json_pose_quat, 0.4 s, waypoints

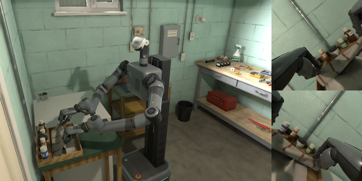R 716 7 97, 53 -2 -85, 85 -5 53, 0, tips 15 38 124, 24 50 125, 6 45 63, -14 43 56. L 734 214 99, 52 -10 -85, -84 15 -53, 0, tips 14 -38 124, 24 -48 124, 6 -45 63, -14 -42 56. Base. Camera 871 1272 886, -47 -78 -41, -86 51 1
{"right": {"position": [0.716, 0.007, 0.097], "rotation": [0.196, 0.696, 0.662, 0.194], "gripper": 0.000, "thumb": [0.015, 0.038, 0.124], "index": [0.024, 0.050, 0.125], "middle": [0.006, 0.045, 0.063], "ring": [-0.014, 0.043, 0.056]}, "left": {"position": [0.734, 0.214, 0.099], "rotation": [0.173, -0.616, 0.738, -0.212], "gripper": 0.000, "thumb": [0.014, -0.038, 0.124], "index": [0.024, -0.048, 0.124], "middle": [0.006, -0.045, 0.063], "ring": [-0.014, -0.042, 0.056]}, "base": [0.000, 0.000, 0.000]}

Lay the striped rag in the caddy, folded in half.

{"right": {"position": [0.678, 0.011, 0.060], "rotation": [0.215, 0.691, 0.657, 0.213], "thumb": [0.018, 0.050, 0.120], "index": [0.023, 0.038, 0.120], "middle": [0.006, 0.045, 0.064], "ring": [-0.013, 0.042, 0.056]}, "left": {"position": [0.699, 0.217, 0.060], "rotation": [0.189, -0.612, 0.732, -0.233], "thumb": [0.018, -0.051, 0.119], "index": [0.023, -0.038, 0.119], "middle": [0.006, -0.045, 0.064], "ring": [-0.013, -0.042, 0.057]}}
